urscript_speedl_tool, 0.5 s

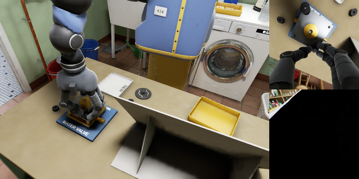R -151 456 401, 0 100 1, 100 0 0, 13, tips 0 -18 176, 15 17 177, -15 18 178. Camera 552, 2 66 75, 100 -3 0

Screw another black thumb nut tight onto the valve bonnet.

speedl(in_tool([0.004, 0.003, 0.001, -0.02, -0.01, 1.75]), a=5)
rq_move(255)
set_thumb([0.000, 0.000, 0.000])
set_index([0.000, 0.000, 0.000])
set_middle([0.000, 0.000, 0.000])
